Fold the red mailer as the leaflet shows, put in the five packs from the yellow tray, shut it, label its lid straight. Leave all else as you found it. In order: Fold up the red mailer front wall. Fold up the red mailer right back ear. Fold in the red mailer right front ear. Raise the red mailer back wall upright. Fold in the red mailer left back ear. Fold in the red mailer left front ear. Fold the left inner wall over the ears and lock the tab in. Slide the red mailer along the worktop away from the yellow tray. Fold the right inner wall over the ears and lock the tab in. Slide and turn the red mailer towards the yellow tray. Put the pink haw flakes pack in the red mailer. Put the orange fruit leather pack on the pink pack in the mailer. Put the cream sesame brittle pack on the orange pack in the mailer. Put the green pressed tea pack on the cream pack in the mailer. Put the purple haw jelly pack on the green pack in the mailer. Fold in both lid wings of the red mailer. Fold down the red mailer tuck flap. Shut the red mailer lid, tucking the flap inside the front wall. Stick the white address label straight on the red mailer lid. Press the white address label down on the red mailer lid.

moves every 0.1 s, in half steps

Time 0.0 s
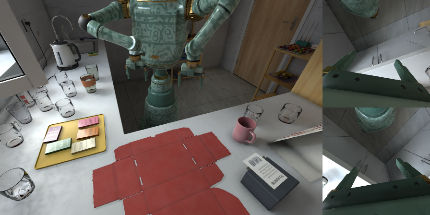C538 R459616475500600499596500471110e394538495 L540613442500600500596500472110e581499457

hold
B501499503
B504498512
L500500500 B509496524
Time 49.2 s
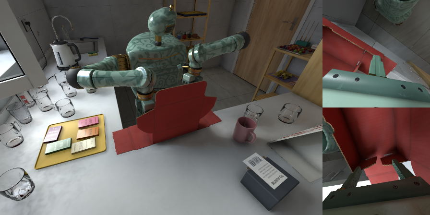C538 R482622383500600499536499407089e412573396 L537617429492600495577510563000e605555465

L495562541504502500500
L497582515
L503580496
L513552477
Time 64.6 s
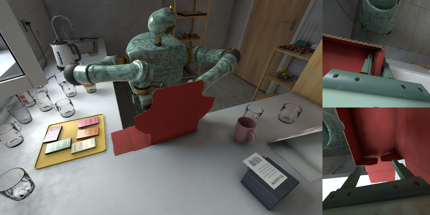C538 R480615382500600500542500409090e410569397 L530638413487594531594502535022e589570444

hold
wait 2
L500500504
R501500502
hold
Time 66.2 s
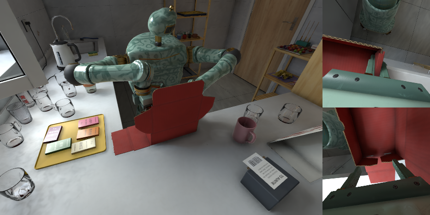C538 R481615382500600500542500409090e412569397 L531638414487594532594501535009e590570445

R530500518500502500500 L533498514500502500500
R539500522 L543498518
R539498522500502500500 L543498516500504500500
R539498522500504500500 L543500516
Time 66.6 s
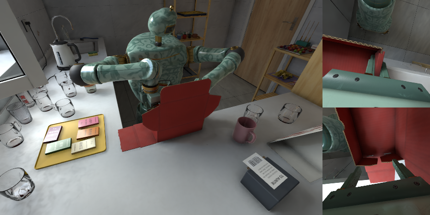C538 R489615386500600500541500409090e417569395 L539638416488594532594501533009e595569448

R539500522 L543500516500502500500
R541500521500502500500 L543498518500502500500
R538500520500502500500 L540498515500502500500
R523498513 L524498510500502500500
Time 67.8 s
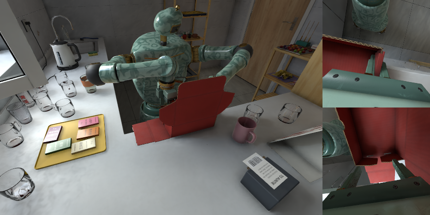C538 R508615394500600501539500408090e434569397 L559638423488594532595501531009e610568457

B501554500
B501553500
B500549500
B500537500
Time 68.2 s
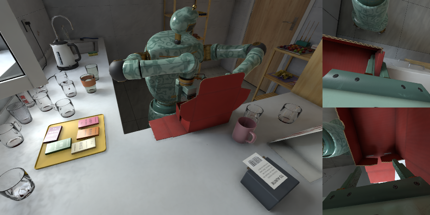C538 R528615401500600500539501408090e454569403 L579638430488594532595501531009e631568464

B500523500
hold
hold
hold
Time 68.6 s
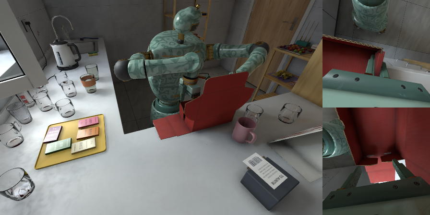C538 R531615402500600501539500408090e460569405 L582638431488594532595501531009e636568466

hold
R460502497492482493465 L501504502
R418508492486464487500 L500510500
R400508490483456484500 L498510501
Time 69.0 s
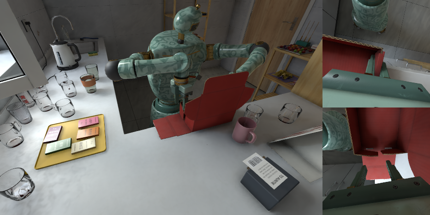C538 R520616401507600494554491416055e449570407 L582639431489594532595501531009e636568466

R404510490483454484500
R404508490483454484500
R403508493483456484500
R405508492483456484500
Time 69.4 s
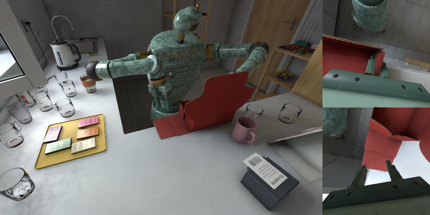C538 R500618400522596485576473441055e422576420 L582639431489594532595501532009e636568466

R405510492483456486500
R405514492482454487500
R410520494481452485500
R428544493482450483500
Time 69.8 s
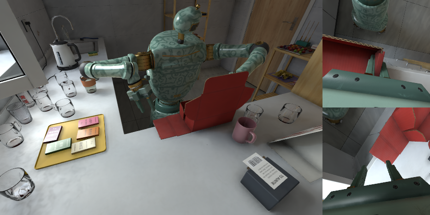C538 R480622398538591482587458474055e401585443 L582639431489594532595501532009e636568466

R449568493482450483500
R470584495481452485500
R485586497482456487500
R493556499489474492500
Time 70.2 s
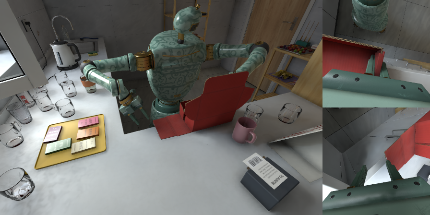C538 R475639397553584486585448509055e396589456 L582639431489594532595501532009e636568466

R497522499
hold
hold
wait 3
R502498499500498500500
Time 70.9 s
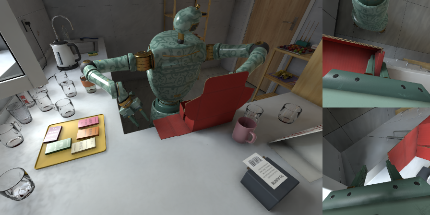C538 R474640398553584486585448510055e395589457 L582639431489594532595501532009e636568466

hold
hold
hold
R506528499
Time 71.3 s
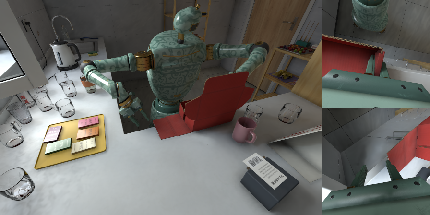C538 R475640397553583486585448511055e396589457 L582639431489594532595501532009e636568466

R511556499
R513566500
R517560502
R527540504
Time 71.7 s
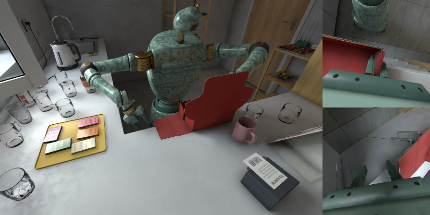C538 R478653397553584486585448511055e397590452 L582639431489594532595501532009e636568466

R536514503
R531476504
R523444506
R521428509
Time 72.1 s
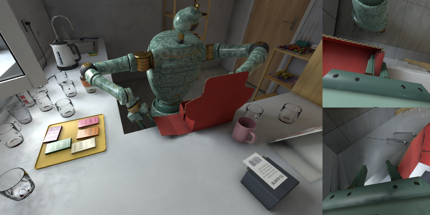C538 R484647399553583486585448511054e398589449 L582639431489594532595501532009e636568466

R522426507
R527430508
R532434510
R537436514
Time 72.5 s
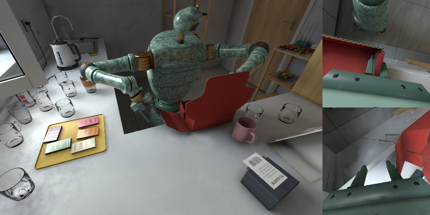C538 R490632400553583486585448511055e399588447 L582639431488594532595501532009e636568466

R543438513
R548444513e521480459
R552448513e527472454
R557452513e535472452
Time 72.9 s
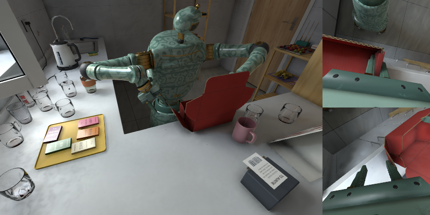C538 R501621403553583486585448511055e404584439 L582639431488594532595501532009e636568466

R559458513
R563464516
R565470520500500500500
R563478521
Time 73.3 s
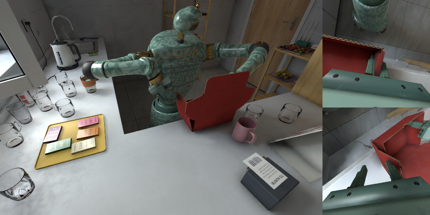C538 R514613407553584486585448511055e413579427 L582639431488594532595501532009e636568466

R563484521
R556498520
R551512518e544488467
R542522514500500500500
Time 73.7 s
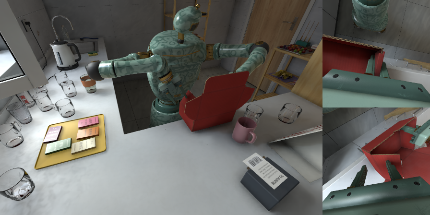C538 R525614411553584486585448511054e424575419 L582639431489594531595501531009e636568466

R537528510502498504500
R527534504503494510500
R521536500504492516500
R513532500505490522500
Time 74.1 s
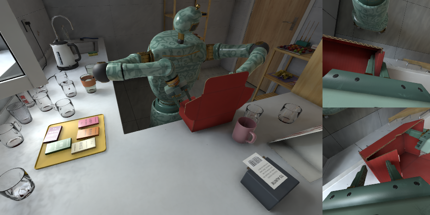C538 R531621412546588490589455513055e432575413 L582639431488594532595501532009e636568466

R507530501505488531500
R504526500505486534500
R504524500505486534500
R504524498503484535500
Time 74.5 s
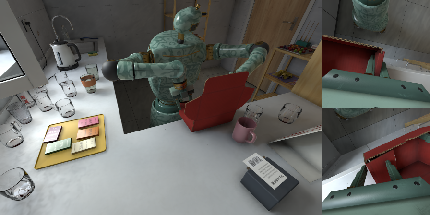C538 R532626412524597498595477521055e445570408 L582639431488594532595501532009e636568466

R502524499502484533500
R502526499500484534500
R503528501501486531500
R503520501500490521500
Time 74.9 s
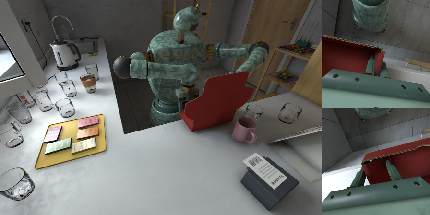C538 R532631412502600500595498532055e459566406 L582639431488594532595501532009e636568466

hold
R497502499
hold
R497502499500500500475
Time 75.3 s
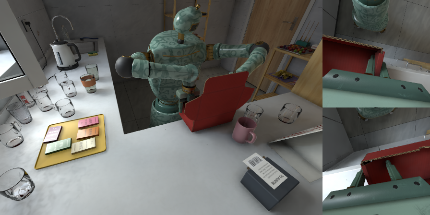C538 R532632412500600500595500533055e461566406 L582639431488594531595501532009e636568466

R489504497503500501500
R485510497505500502500
R491520500506500503500
R493528499508500502500 L496510500
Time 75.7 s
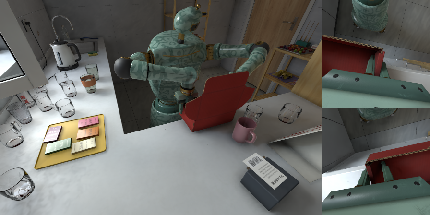C538 R530634411499600503594500533030e460567406 L583639432489594532595501532009e636568466

R493532499510500502500
R494530501508500502500
R496522500505500504500
hold
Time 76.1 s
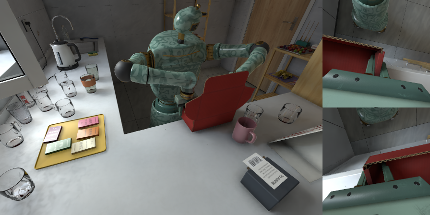C538 R530638412498600508594499533031e460570405 L583639432489594531595501532009e636568466

hold
hold
R491506496501500502469
R486506496
R484506495
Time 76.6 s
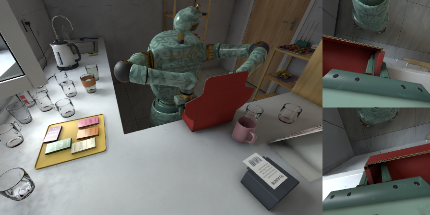C538 R528638411499600508594499533019e459570405 L582639431489594531595501532009e636568466

R489508497
R497508499499500503500
hold
R497508499
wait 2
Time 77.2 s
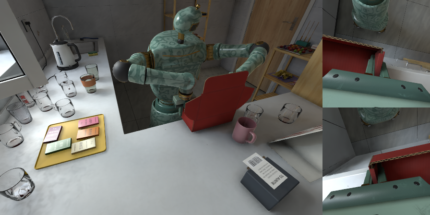C538 R527638411498600508595500532009e458570405 L582639431489594531595501532009e636568466

R498504501512500505509
R497500504524500510500
R497496506531500511500
R498492505528500510500
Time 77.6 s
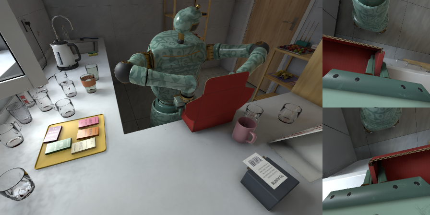C538 R527638411493597521595500532010e460571405 L582639431488594532595501532009e636568466

R500496504523500508500
R501504502516500505500
R502508499511500503500
R502510499509502504500
